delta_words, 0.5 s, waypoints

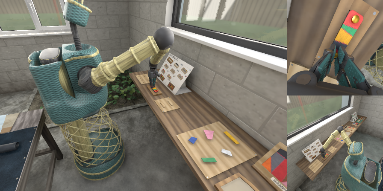R 96 682 1182, 1 100 0, -86 0 -52, 9. Base. Camera 733, 1 57 82, 100 -1 0

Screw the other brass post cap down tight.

R up 1 tipaway 0 open 12 B500500500
